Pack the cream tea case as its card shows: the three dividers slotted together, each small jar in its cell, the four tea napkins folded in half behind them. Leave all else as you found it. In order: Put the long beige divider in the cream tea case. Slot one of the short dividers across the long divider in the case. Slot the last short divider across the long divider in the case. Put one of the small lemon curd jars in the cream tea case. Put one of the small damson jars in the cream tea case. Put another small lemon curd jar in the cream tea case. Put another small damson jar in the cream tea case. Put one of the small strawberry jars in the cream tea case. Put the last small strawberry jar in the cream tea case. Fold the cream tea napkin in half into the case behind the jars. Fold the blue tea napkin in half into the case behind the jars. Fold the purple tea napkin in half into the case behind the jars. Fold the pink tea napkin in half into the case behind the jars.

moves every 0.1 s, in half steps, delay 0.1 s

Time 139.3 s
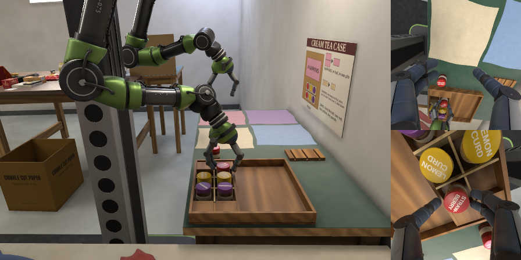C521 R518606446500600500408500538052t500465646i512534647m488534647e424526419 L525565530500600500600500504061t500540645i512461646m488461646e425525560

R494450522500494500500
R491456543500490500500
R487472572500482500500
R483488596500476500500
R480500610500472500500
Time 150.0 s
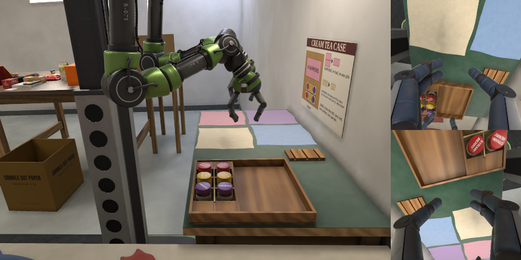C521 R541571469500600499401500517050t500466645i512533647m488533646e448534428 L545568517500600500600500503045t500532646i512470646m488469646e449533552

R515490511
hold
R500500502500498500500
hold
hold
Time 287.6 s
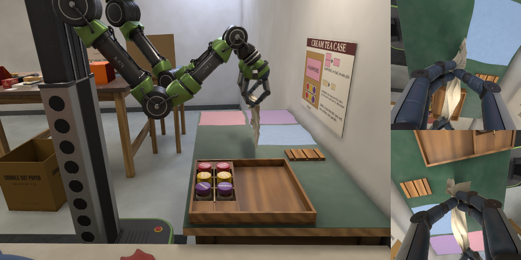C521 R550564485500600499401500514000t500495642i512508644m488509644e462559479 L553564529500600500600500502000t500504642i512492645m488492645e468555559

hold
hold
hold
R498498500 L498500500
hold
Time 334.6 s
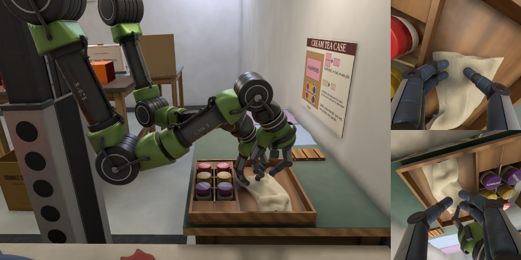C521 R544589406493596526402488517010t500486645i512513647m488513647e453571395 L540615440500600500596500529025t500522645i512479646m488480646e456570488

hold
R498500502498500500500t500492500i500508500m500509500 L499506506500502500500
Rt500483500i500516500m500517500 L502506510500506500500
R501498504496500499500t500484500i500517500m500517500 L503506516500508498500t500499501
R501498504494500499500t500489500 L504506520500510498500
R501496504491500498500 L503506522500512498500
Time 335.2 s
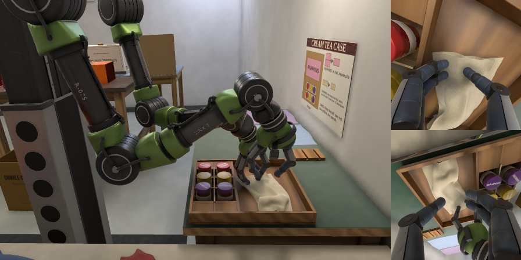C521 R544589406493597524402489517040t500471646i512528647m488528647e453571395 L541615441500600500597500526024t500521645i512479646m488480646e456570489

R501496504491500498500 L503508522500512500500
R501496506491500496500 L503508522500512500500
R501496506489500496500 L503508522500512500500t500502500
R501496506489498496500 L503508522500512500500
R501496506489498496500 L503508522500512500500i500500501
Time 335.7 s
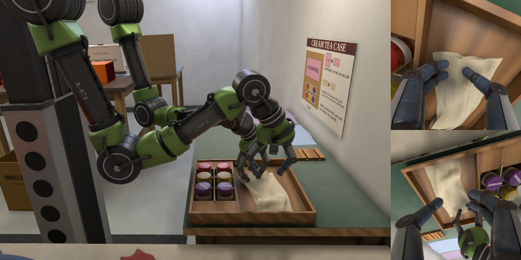C521 R544588406495598518402492517046t500468646i512531647m488531647e453571396 L542615445501600500598500518023t500520645i512480646m488480646e455571491

R501494506489500496500 L502508520500512500500t500502501
R501496506489500496500 L503508522500512500500t500502501
R501496506489500496500 L502508520500512500500
R501496506489500496500 L500508520500510500500
R501496506489500496500 L500508520500510500500
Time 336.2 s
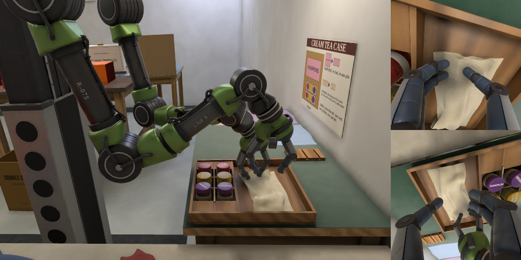C521 R545587407497599511402495517046t500468646i512531647m488531647e453571397 L543615448500600499599500510024t500521646i512481646m488480646e453572493

R501496506489498496500 L500508520500510500500
R501496506489498498500 L501508522500512500500t500502500i500498501
R501496506489498498500 L498508521500512500500
R501496506489500498500 L498508521500510500500
R501498504491500498500 L498508521502510500500i500497501
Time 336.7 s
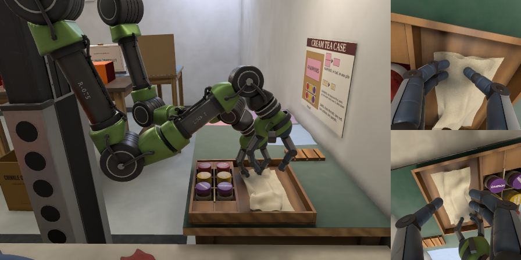C521 R545586408499600503401499517046t500468646i512531647m488531647e453571399 L543615452501600499600499502025t500523646i512481646m488480646e452572495

R500498502 L498508521500510500500
R500498502496500499500 L498508519500510500500
Li500497501
L498508509t500499500
R498502502
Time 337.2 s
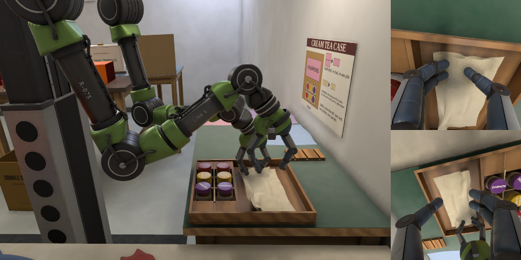C521 R546585408500600500401500517046t500468646i512531647m488531647e453571399 L544615454501600499600499497026t500523646i512480646m488480646e451573496

Li500497501
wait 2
R500510500t500509500i500491500m500491500
R500522500500498500500t500512500i500487500m500488500
R502540500500496500500t500512500i500487500m500488500 Li500497502m500499501
R502554500t500509500i500491500m500491500
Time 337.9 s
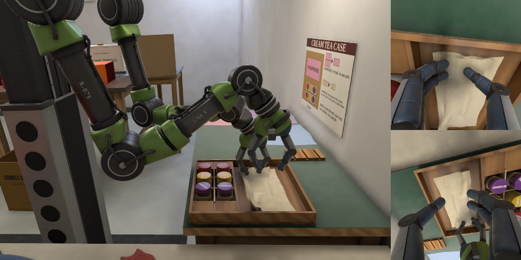C521 R546586408500600499401500517033t500475646i512525647m488525647e453571399 L544615454501600499600499496025t500522645i512480646m488480646e451573497

R504570499500494498500t500507498i500495498m500495498
R506580499500494498500t500503500i500496500m500497500 Lt500499500
R506582499500494498500t500505499i500496499m500496499 Lm500499500
R506580499500494500500t500511495i500490497m500491497
R504570499500494500500t500501500i500499500m500499500 Li500496501
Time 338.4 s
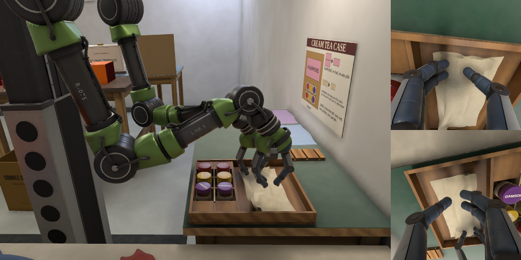C521 R547601408500600499401500513011t500486645i512514646m488515646e448572398 L544615454500600499600500497024t500521645i512480647m488480647e451573496

R504558499t500506498i500495499m500495499
R502546500t500495503i500503502m500502502
R500536500t500501500i500498500m500498500
R498532500t500495502i500503501m500502501 Lt500501500
R498528500
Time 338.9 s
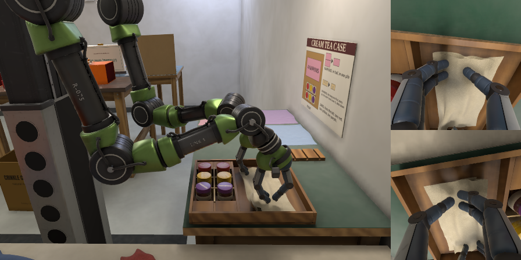C521 R548610408500600499401500510005t500489644i512511646m488511646e447573398 L544615454500600499600499497025t500521645i512479646m488479647e451573496

R502524500
R508516498
R512510499
R514504499
R515502501 Li500496502
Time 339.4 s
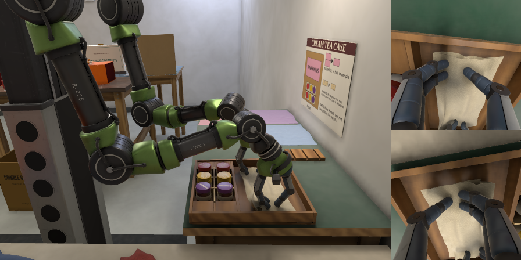C521 R549615407500600499401500510010t500486645i512513646m488512646e447572398 L544615454501600499600499497025t500522645i512480646m488480647e451573496

R512502499
R508502500
R504502501500498500500
hold
hold
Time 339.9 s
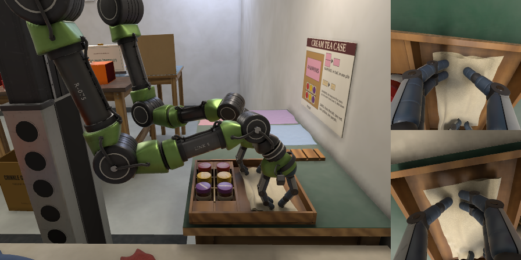C521 R551615407500600499401500510010t500486645i512513646m488512646e449572398 L544615454500600499600500497025t500522645i512480647m488480647e451573496

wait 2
R500500500
R502500500
R506500501 Lt500500501
R510500500
R512500499
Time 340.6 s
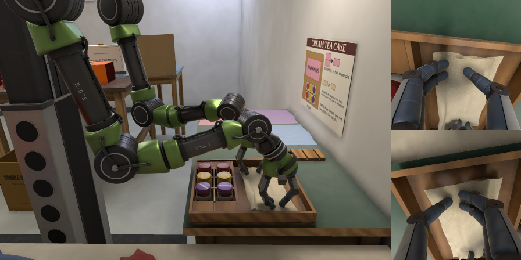C521 R552615407500600499400500510010t500486645i512513646m488512646e450572398 L544615454500600499600500497025t500522646i512480647m488480647e451573496

R514500499
R515502501
hold
Lt500501500m500501500
Lm500501500
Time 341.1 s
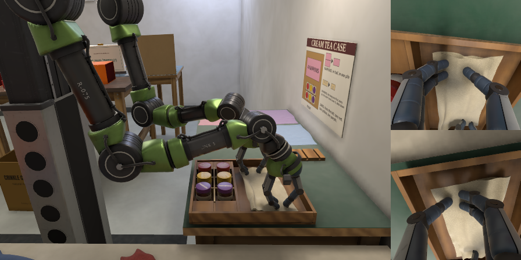C521 R555615407500600499400500510010t500486645i512513646m488512646e452571398 L544615454501600499600499497025t500521646i512479647m488479647e451573497

Lm500501500
Lt500501499m500499500
Lm500499500
R502498500500500502500t500492500i500508500m500509500
R506494499501500506500
R512492498500500510500
R515494495501500514500
R517498494501500514500
R513504495501500512500
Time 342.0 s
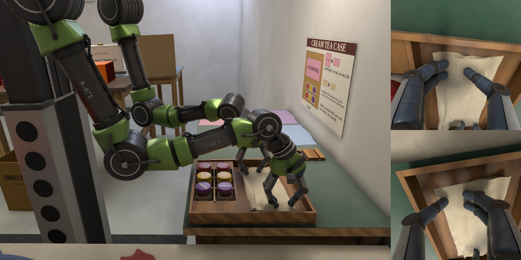C521 R556614407496600500401496510025t500478645i512520646m488521646e456570398 L544615454500600499600500497025t500522645i512480647m488480647e451573496

R507510496
R502512500
R500512500 Li500496501
R498510500 Lt500499501
hold
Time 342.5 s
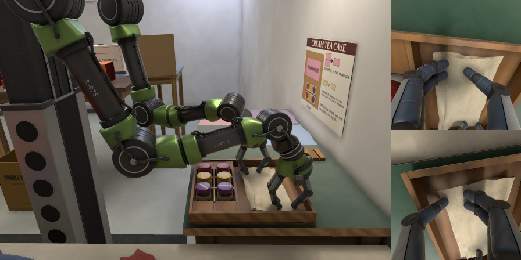C521 R558615406490600500401490510026t500478645i512521646m488521646e461569399 L544615454500600499600500497025t500522645i512480647m488479647e451573496

Rt500499501 Lt500499500i500501500m500502500
Lt500495498i500505499m500505499
Lt500496498
Rt500498501 Lt500498500i500503500m500502500
hold
Lt500501501i500499501
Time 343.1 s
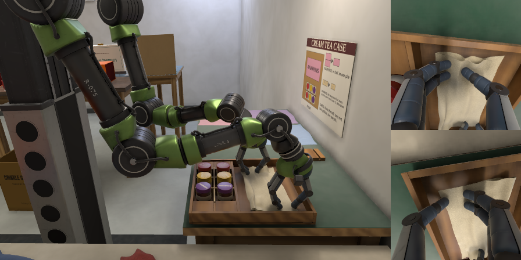C521 R558615406491600500401491510025t500479645i512521646m488521646e461569399 L543615454500600499600500496018t500518645i512484645m488483646e451573497

Rt500497501 Li500500501
Rt500503501i500495500m500494500
R498508500m500491500 Lt500502501
R500508500t500504500m500496500
R500508500t500505500i500495500m500496500
R500508500t500504500i500495500m500497500
Rt500501500i500499500m500498500
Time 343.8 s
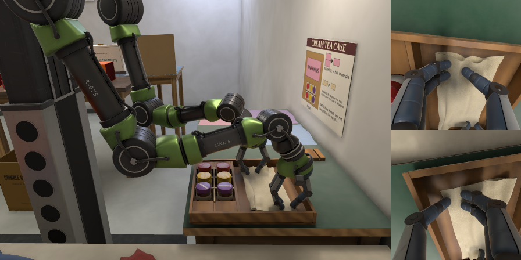C521 R559615406491600500401491510015t500484645i512516646m488515646e461568399 L543615454501600499600499497018t500519645i512484646m488483646e451573497

R498506500t500509496i500492497m500491497
Rt500516492i500487494m500486494
Rt500516493i500487495m500487495
Rt500508497i500493498m500493498
Rt500490506i500507504m500508504
